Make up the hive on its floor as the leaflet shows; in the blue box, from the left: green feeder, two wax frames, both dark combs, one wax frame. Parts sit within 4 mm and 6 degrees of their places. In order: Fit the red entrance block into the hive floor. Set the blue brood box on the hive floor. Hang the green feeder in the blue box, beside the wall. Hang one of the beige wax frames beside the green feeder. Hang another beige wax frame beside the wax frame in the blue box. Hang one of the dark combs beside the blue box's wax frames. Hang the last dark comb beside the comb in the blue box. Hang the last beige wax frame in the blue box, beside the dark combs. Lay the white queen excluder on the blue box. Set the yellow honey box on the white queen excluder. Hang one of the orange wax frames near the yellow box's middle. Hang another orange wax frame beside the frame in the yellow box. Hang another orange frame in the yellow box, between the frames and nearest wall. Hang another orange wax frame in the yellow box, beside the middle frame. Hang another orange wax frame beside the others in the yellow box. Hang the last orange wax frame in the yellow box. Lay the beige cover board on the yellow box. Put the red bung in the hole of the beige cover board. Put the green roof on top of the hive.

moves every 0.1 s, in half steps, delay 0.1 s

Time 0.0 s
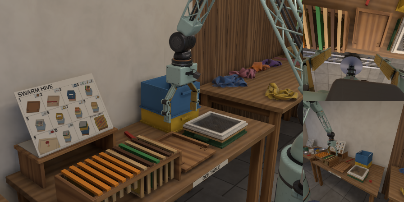C519 R531643620500600500568500574176e580459580

hold
B500495500
B500483500
B500467500
B500457500
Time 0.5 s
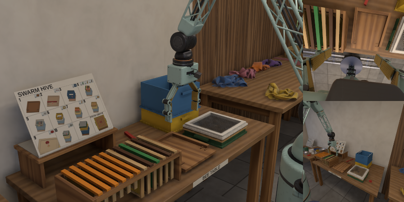C519 R534643623500600500568499574176e582459582

B500457500
B500467500
B500482500
hold
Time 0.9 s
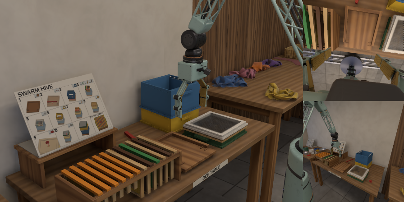C519 R545643635500600500568500574176e593459594

hold
hold
hold
hold
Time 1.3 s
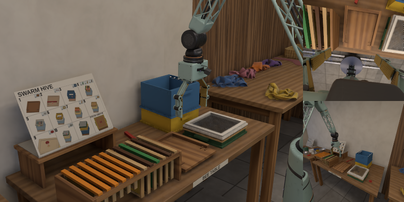C519 R544643635500600500568500574176e594459595

R488508510
R474518523
R455530542
R442538555500502500460
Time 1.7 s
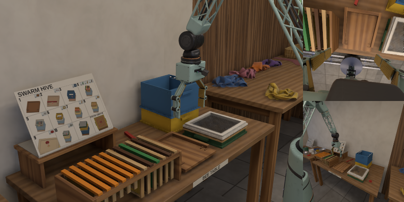C519 R541646638500600500568500574176e592461597

R432542566500506500460
R425544569502508501460
R424542571503510504460
R424542571503512504460
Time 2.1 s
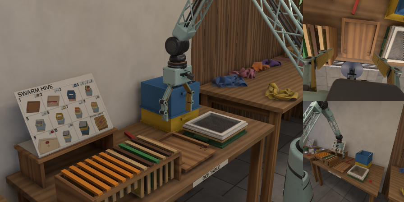C519 R527654651502600499571500571155e580472607

R423542573503512504460
R422540572504512502460
R422540572505512503460
R422540572504512505460
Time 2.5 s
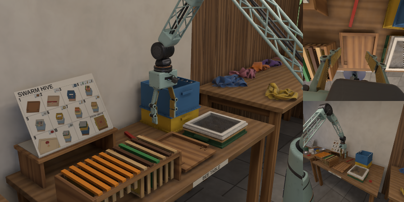C519 R511662666502600498577500564100e569485618

R423542573504510505460
R422542575504510505460
R422542572504510505472
R423542573504510505500
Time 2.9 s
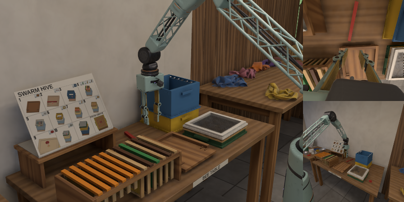C519 R495671681502600498581499558043e558501627

R423542573504508505500
R425540569504508505500
R434536560504506505500
R446530551504504505500
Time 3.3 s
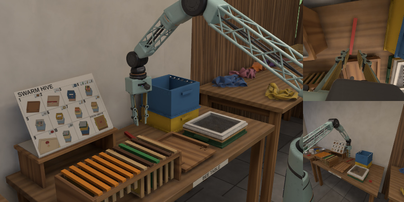C519 R480679695502600498585499553036e549519635

R463522537
R474514523
hold
hold
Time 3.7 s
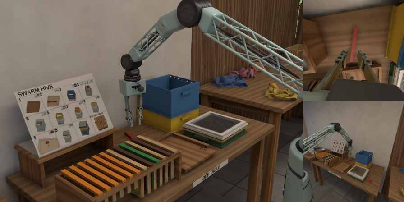C519 R473683702502600499585499552036e545531640

R500498500
hold
hold
R500510500e502508501
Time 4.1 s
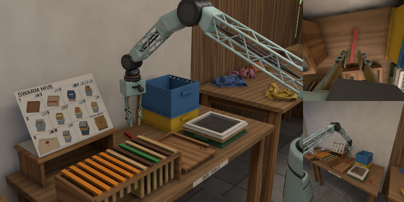C519 R472683702500600500585500552036e545530639

R500526500e502526501
R500546500e500544500
R500552500e499550502
R500552500e499548502
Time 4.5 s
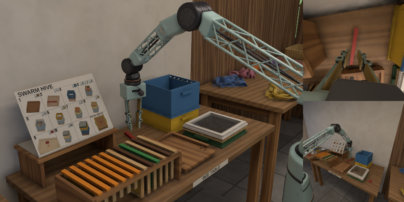C519 R473690702500600500585500552036e545535639

R500546500e500544500
R500534500e504536497
hold
hold
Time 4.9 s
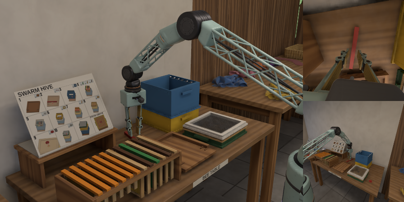C519 R473698702500600500585500552036e545545639

hold
hold
hold
R500512500
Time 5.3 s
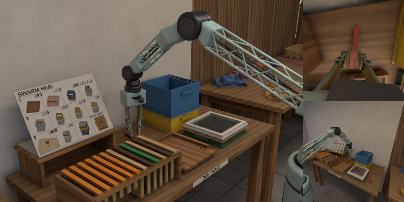C519 R473698702500600500585500552036e545545639

R500524500
R500538500
R500538500
R500532500
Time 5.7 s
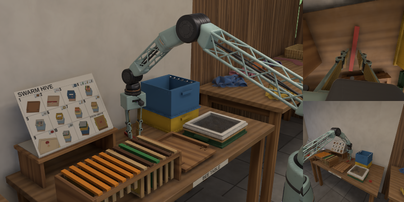C519 R472703702500600500585500552036e544548640

R500522500
hold
R500502500
R500500500500500500464
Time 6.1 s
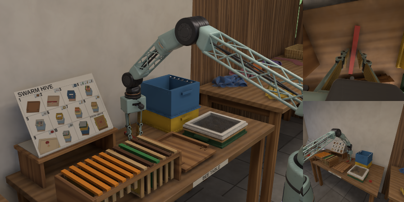C519 R472707702500600500585500552036e543551641

hold
hold
hold
hold
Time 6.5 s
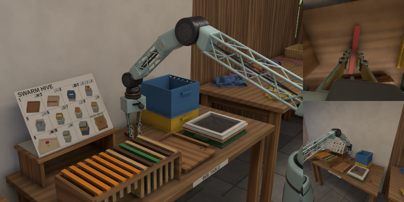C519 R473707702501600500585500552019e543551641

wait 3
R500482500500502500500
R501464498500504500500
R511440492500514500500
R523432483500526500500
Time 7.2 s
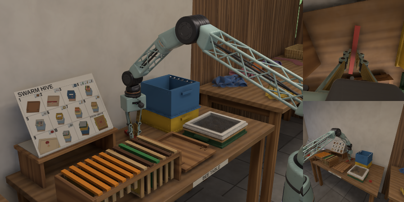C519 R472703702500600500586500551018e544548640

R537432472498534499500
R546442463498536499500
R558462454496538498500
R568468448497538496500
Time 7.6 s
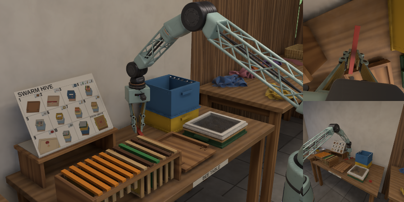C519 R479691697499600501595501531018e550533635

R574480444497538496500
R579486440497538496500
R583494437495536497500
R585500434495536497500
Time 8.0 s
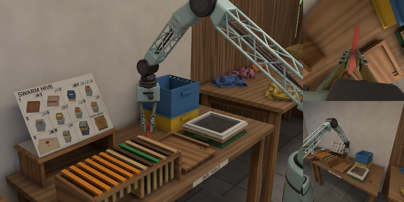C519 R494686685498600502600501504018e558518629

R587504433496536495500
R587508433497536496500
R589508434497536496500
R590510432497536496500
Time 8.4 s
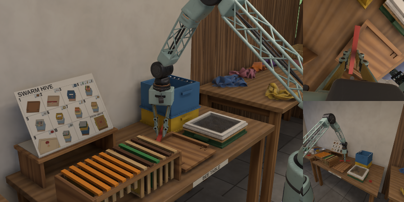C519 R512686672498600501598502478018e566507624

R588512431496536495500
R587514433496534495500
R586514435496534495500
R584512435496534498500
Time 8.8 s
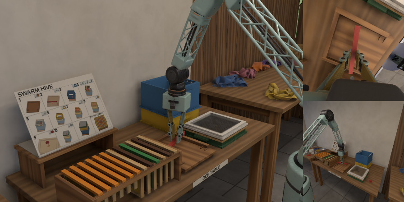C519 R530689658499600501589502454018e571500620

R574514444496530498500
R560514455497522496500
R541514469497516496500
R524512481497510496500
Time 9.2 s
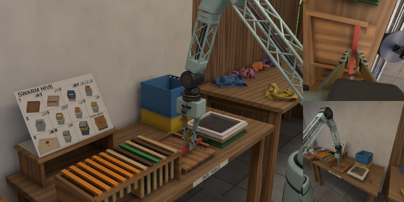C519 R545691646498600501577502436018e576496619

R511508492
hold
hold
hold
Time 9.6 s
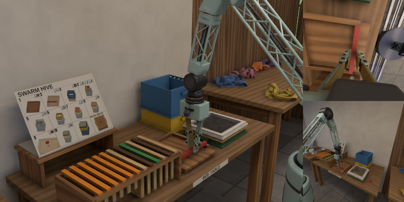C519 R548693644500600500574500432018e575496619

R498514499
R498528499
R500534500
R502524501
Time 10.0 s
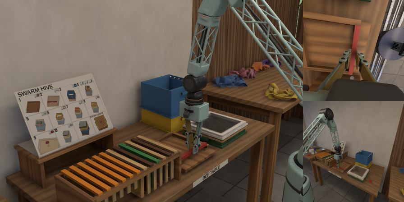C519 R548696644500600499574499433018e573499621

R500514500
R500504500502500501500
hold
hold
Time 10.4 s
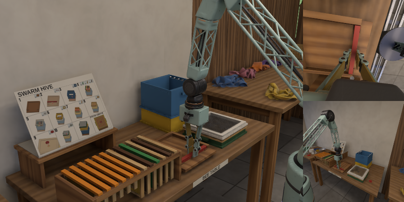C519 R548700644500600500574500433018e571501622

R498500499500500500514
hold
R500500500
hold
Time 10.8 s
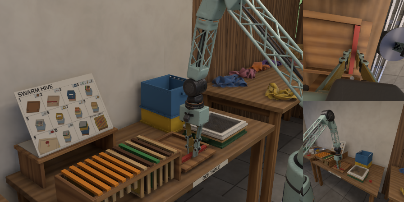C519 R548699643500600500574500433018e571501622

hold
hold
R500498500
R499482502
R499462502
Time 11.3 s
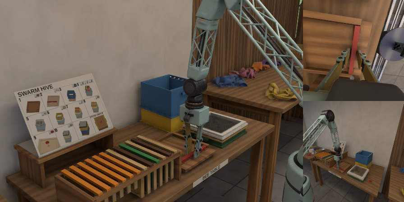C519 R548699643500600500574500433032e572501622

R496434512
R494416524
R491404538498504499500
R487402550498508499532
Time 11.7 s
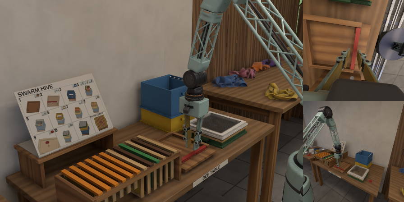C519 R548687646499600500574501433032e579492617

R482406560500510500500
R480410568501514498500
R479418575503518499500
R479424584503522499500
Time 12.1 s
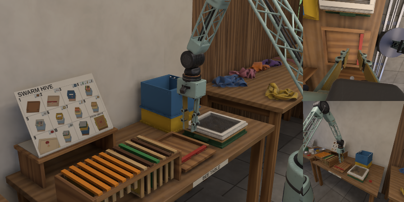C519 R544667657499600500569501428044e590484612

R479430588502524501500
R474438593502526501500
R474444597504528500500
R473448599504530500500
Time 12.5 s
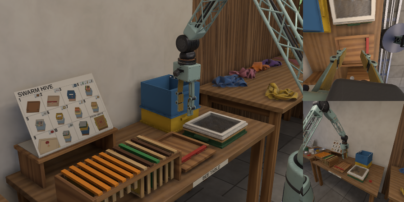C519 R540654672499600501558501419064e594482613

R471454602504532500500
R472460605506534501500
R469464606506536501500
R471468607506536501500
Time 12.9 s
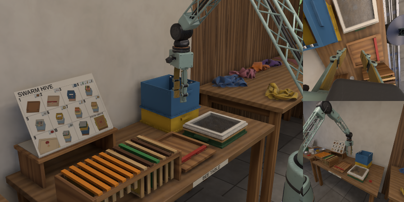C519 R534642695500600502536502407064e594486620

R472472609508536502500
R473478603508536502500
R474486593507530504500
R479496579505524503500
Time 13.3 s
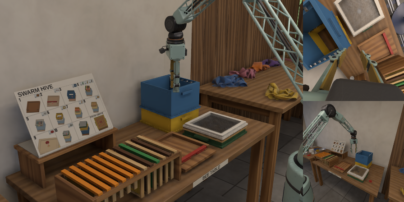C519 R528635716500600505511505401064e591494630

R486506556506514501500
R490512536506508501500
R495510513
hold
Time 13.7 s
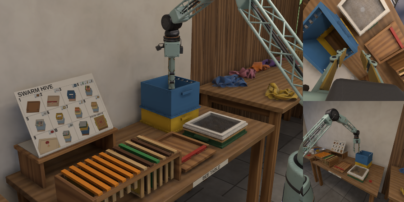C519 R525635728501600506499506400064e588501637

hold
hold
R500502500500500500500
R502508501
